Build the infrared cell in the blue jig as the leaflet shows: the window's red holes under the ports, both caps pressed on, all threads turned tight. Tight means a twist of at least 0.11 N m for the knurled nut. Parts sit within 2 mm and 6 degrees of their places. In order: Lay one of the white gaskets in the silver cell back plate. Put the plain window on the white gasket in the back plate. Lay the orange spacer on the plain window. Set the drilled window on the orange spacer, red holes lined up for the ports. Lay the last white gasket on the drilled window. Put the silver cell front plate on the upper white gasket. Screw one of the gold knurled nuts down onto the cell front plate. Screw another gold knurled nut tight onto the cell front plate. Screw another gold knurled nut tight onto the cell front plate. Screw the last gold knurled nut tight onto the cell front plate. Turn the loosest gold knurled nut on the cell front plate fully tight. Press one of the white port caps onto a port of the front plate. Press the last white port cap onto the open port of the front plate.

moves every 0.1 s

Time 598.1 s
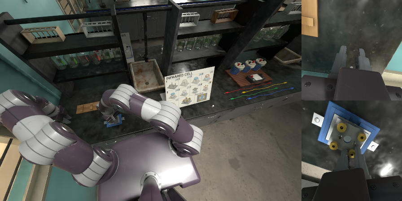C558 R438684321500600500569500572014e483578301 L360670315500600500527500404024e403568285

R502499499500558500500
R502499499500558500500
R502499499500558501500
R502499499499558501500
R502499499499558501500
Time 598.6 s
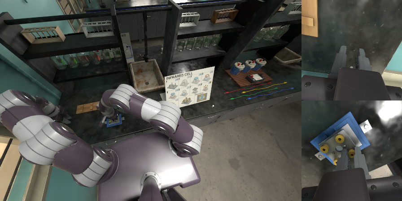C558 R438684321500600500597500475014e483578301 L360670315500600500527500404024e403568285

R502499499500558500500
R502499499500558500500
R501499499500558501500
R501499499500558501500
R501499499500558500500
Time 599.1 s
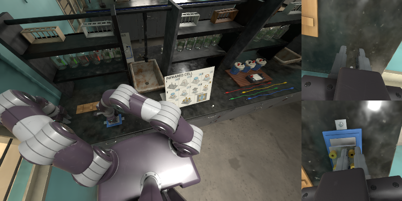C558 R438685321500600500526500403014e483579301 L360670315500600500527500404024e403568285

R501499499500554500510
R501499499500534501509
R501499499500513501500
hold
R501499500500496500500
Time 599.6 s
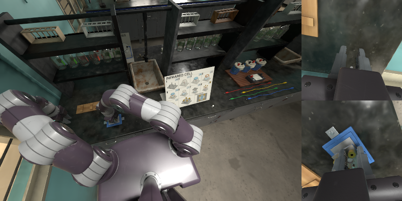C558 R438685320500600500485500401023e483579301 L360670315500600500527500404024e403568285

R501499500500476500500
R501499499500455500500
R502499499500444500500
R502499499501442500500
R501499499501442500500
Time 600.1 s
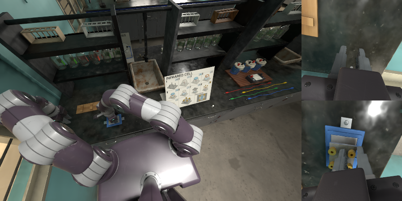C558 R438685320500600500565500424023e483578301 L360670315500600500527500404024e403568285

R501499499500442499500
R501499500500442499500
R501499500500442500500
R501499499500442500500
R502499499500443500500
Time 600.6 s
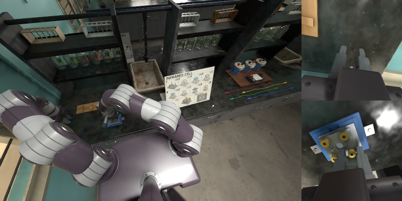C558 R438684320500600500598500519023e483579301 L360670315500600500527500404024e403568285

R501499499500443500500
R501499499501442500500
R501499499501442500500
R501499500500442499500
R501499500500442499500
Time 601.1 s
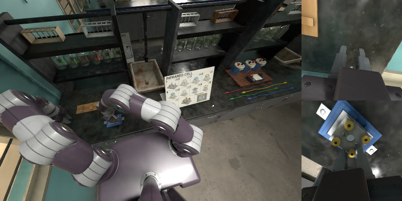C558 R438684321500600500532500595023e483579301 L360670315500600500527500404024e403568285

R502499499501442500500
R502499499501442500500
R501499499500442500500
R501499499500442500500
R501499500501442500500
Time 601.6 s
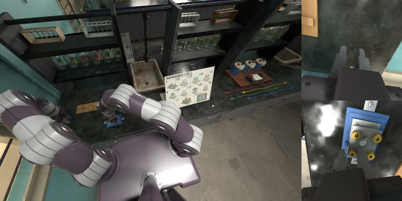C558 R438684320500600500433500574023e483579301 L360670315500600500527500404024e403568285

R501499500501442500500
R501499499501442499500
R501499499500443499500
R501499499500443500500
R502499500500442500500
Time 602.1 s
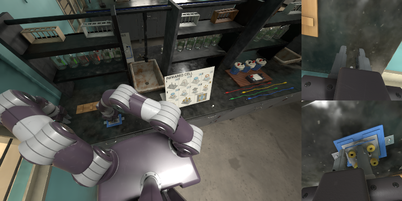C558 R438684320501600500401500489023e483579301 L360670315500600500527500404024e403568285

R502499500501446500487
R501499499500465500500
hold
hold
R502499499500500501495
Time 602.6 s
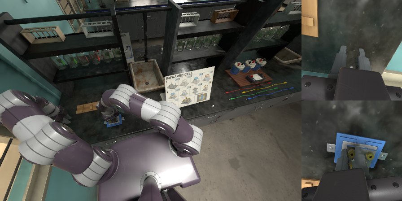C558 R438684320500600500419500441015e483579301 L360670315500600500527500404024e403568285

R502499499500500501504
hold
hold
R502499499500524500500
R502499499500547500500
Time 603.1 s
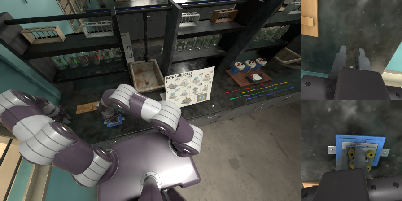C558 R438684320500600500408500460015e483578301 L360671315500600500527500404024e403568285

R502499499500557500500
R502499499500558500500
R502499499499558500500
R502499499499558501500
R502499499500558501500
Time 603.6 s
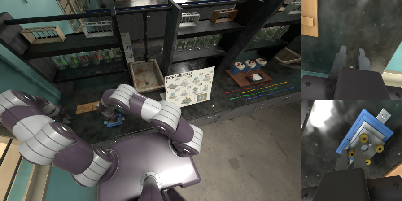C558 R438684320500600500420500560015e483578301 L360670315500600500527500404024e403568285

R502499499500558500500
R501499499499558500500
R501499499499558500500
R501499499499558500500
R502499499500558500500
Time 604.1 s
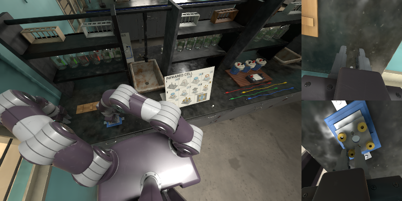C558 R438684320500600500514500599015e483579301 L360670315500600500527500404024e403568285

R502499499500558501500
R502499499500558501500
R502499499499557501500
R502499499499557500500
R501499499499558500500
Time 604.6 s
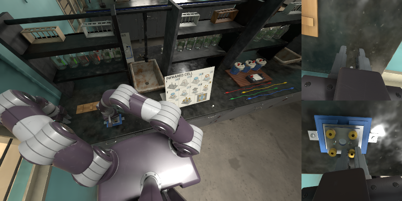C558 R438685320500600500593500537015e483579301 L360670315500600500527500404024e403568285

R501499499500558500500
R502499499500558501500
R502499499500558501500
R502499499500558501500
R502499499500558500500
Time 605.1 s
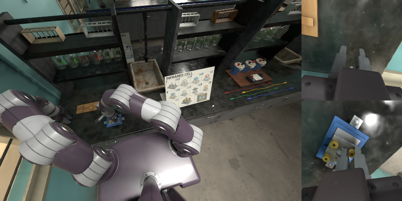C558 R438685320500600500578500437015e483579301 L360671315500600500527500404024e403568285

R502499499500558500500
R502499499500558501500
R502499499500558501500
R502499499500554500510
R502499499500534500508
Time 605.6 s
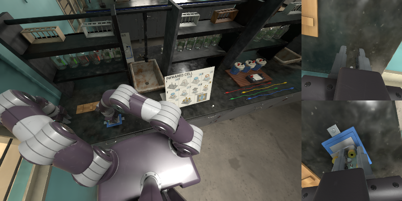C558 R438685320500600500489500401025e483579301 L360670315500600500527500404024e403568285

R501499499500513500500
hold
R501499500500496500500
R501499500500476500500
R501499500500455500500
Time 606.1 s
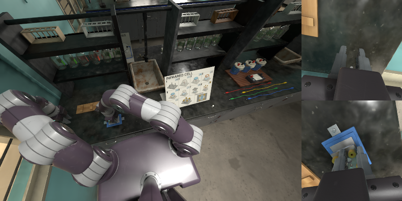C558 R438685321500600500507500400023e483579301 L360670315500600500527500404024e403568285

R501499499500444500500
R501499499500442500500
R501499499500442500500
R501499499500442500500
R502499499500442500500
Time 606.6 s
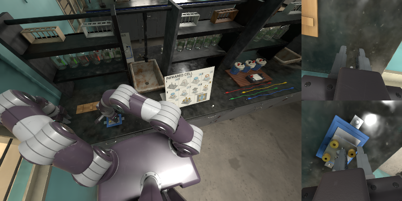C558 R438685320500600500585500448023e483579301 L360670315500600500527500404024e403568285

R502499500501443500500
R501499500501443500500
R501499499500442499500
R501499499500442499500
R501499499500442500500
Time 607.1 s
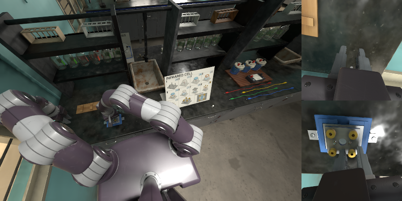C558 R438685320500600500582500557023e483579301 L360670315500600500527500404024e403568285

R501499499500442500500
R502499500501442500500
R502499500501442500500
R501499499500442499500
R501499499500442499500
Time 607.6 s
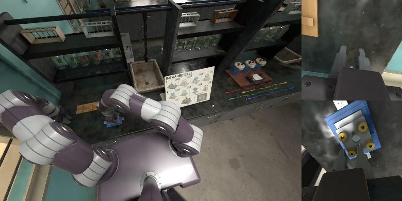C558 R438685320500600500490500600023e483579301 L360670315500600500527500404024e403568285

R501499499500442500500
R501499499501442500500
R501499499501443500500
R501498499500442500500
R501498500500442500500
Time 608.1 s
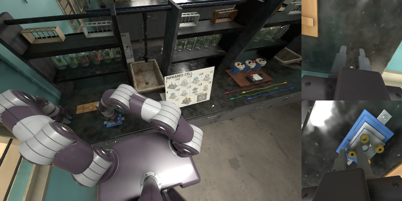C558 R438684320500600500408500540023e483579301 L360670315500600500527500404024e403568285

R502499500501442500500
R502500500501442500500
R501499499500442500500
R501499499500446500487
R501499499500466500500
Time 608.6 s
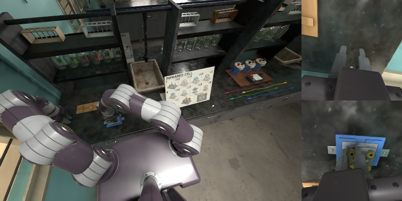C558 R438684321500600500417500445015e483579301 L360670315500600500527500404024e403568285

hold
R502499499500498500500
hold
hold
R502499499500524500500
R502499499500547500500
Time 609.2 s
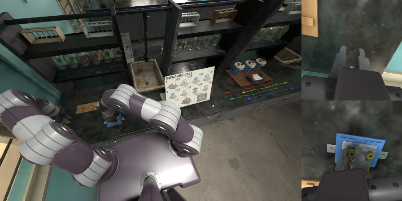C558 R438684320500600500413500451015e483579301 L360671315500600500527500404024e403568285

R502499499500557500500
R502499499500558500500
R502499499500558501500
R502499499500558501500
R502499499499558500500
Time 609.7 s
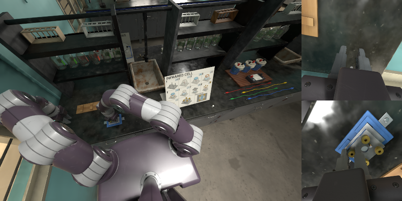C558 R438684320500600500414500552015e483578301 L360670315500600500527500404024e403568285

R502499499499558500500
R502499499500558500500
R502499499500558500500
R502499499500558501500
R502499499500558501500
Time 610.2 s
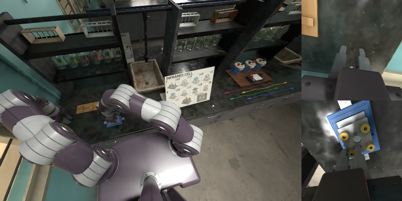C558 R438684320500600500503500600015e483578301 L360670315500600500527500404024e403568285

R502499499499558500500
R502499499499558500500
R501499499500558500500
R501499500500557501500
R501499500500557501500
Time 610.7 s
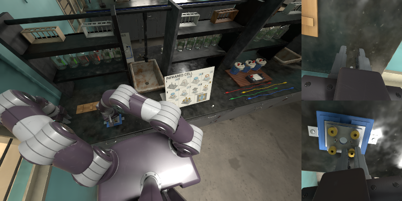C558 R438684320500600500588500547014e483579301 L360670315500600500527500404024e403568285

R501499500500558501500
R501499500500558500500
R502499500500558501500
R502499500500558501500
R502499500500558501500
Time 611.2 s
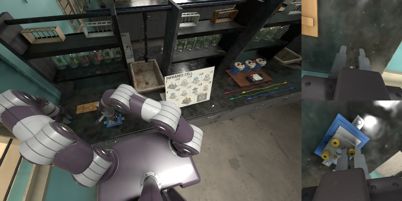C558 R438684320500600500584500446014e483579301 L360671315500600500527500404024e403568285

R502499500500558500500
R502499500500558500500
R502499500500558500500
R502499499500554500510
R502499499500535500509
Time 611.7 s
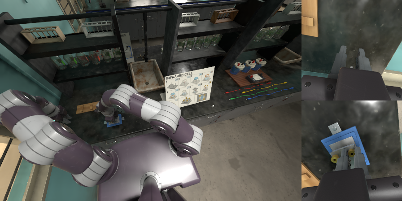C558 R438685321500600500496500400016e483579301 L360670315500600500527500404024e403568285

hold
hold
R501499499500496500500
R501499500500476500500
R501499500501455500500
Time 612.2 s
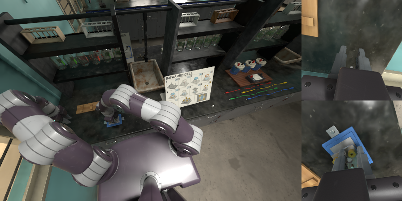C558 R438684321500600500498500400023e483579301 L360670315500600500527500404024e403568285

R501499499501444500500
R502499499500442500500
R502499499500442500500
R501499500500442500500
R501499499500442500500
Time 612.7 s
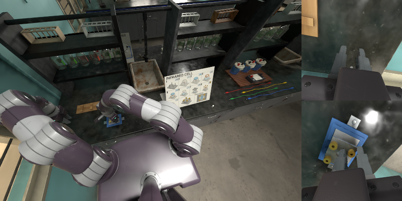C558 R438684321500600500585500448023e483579301 L360670315500600500527500404024e403568285

R501499499500442499500
R501499499501442499500
R501499500500442500500
R502499499500443500500
R502500499500443500500
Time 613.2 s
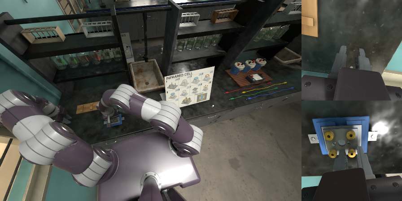C558 R438684321500600500588500548023e483579301 L360670315500600500527500404024e403568285

R501499499501442500500
R501499500501442500500
R501499499500442499500
R501499499500442499500
R501499500500442500500
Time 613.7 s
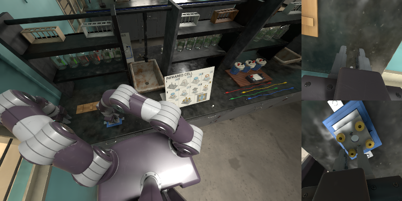C558 R438685320500600500501500600023e483579301 L360670315500600500527500404024e403568285

R501499500501442500500
R502499499501442500500
R501499499501442500500
R501499499500442500500
R501499499500442500500
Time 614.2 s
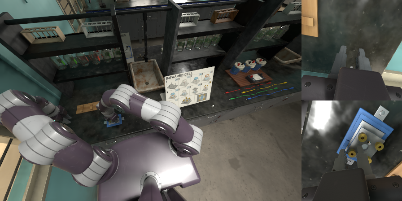C558 R438685320500600500413500550023e483579301 L360670315500600500527500404024e403568285

R502499500501443500500
R501499500501443500500
R501499499500442499500
R501499499500446500477
R501499499500465500500
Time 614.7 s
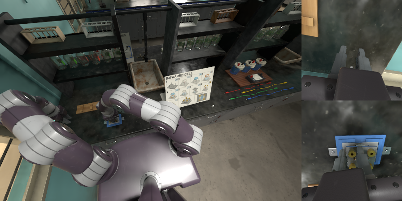C558 R438685320500600500413500451021e483579301 L360670315500600500527500404024e403568285

hold
hold
hold
hold
R501499499500522501500
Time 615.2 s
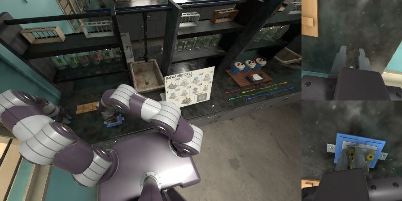C558 R438685320500600500417500444014e483579301 L360670315500600500527500404024e403568285

R501499499500544501500
R502499499500553500500
R502499500500553500500
R502499500500554500500
R502499499500554501500
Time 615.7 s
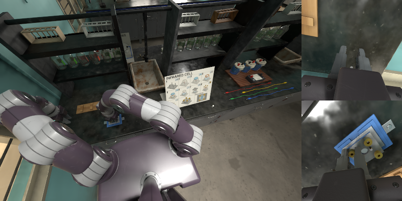C558 R438685321500600500407500536014e483579301 L360670315500600500527500404024e403568285

R502499499500554501500
R502499499500554500500
R502499499500554500500
R502499499500554500500
R502499499500554501500
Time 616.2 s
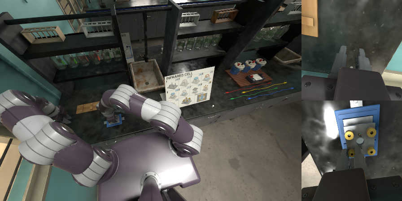C558 R438685320500600500478500598014e483579301 L360671315500600500527500404024e403568285

R502499499500554501500
R502499499499554500500
R502499499499554500500
R502499499500554500500
R502499499500553500500
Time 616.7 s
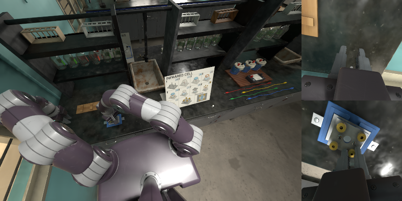C558 R438685320500600500569500572014e483579301 L360670315500600500527500404024e403568285

R502499499500553501500
R502499499500554501500
R502499499499554500500
R502499499499554500500
R502499499500554501500
